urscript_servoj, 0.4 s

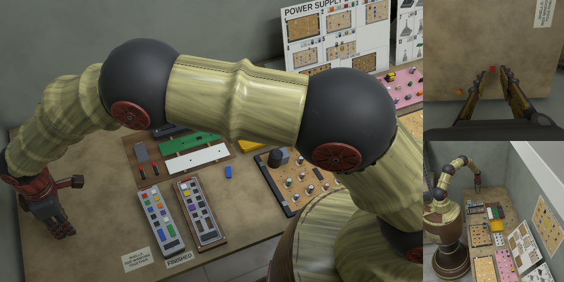R joints 3 46 35 59 0 40 -37, 722 -33 61, 0 0 -100, -56 83 0, 35. Torso joints 273. Base. Camera 290 287 957, 11 -59 -80, -98 -21 2
servoj([0.0491, 0.8066, 0.6057, 1.0319, 0.0010, 0.6931, -0.6430])
rq_move(188)
set_torso([0.273])
set_base([0.000, 0.000, 0.0000])

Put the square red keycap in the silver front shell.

servoj([0.0504, 0.8237, 0.6117, 1.0240, 0.0048, 0.6693, -0.6467])
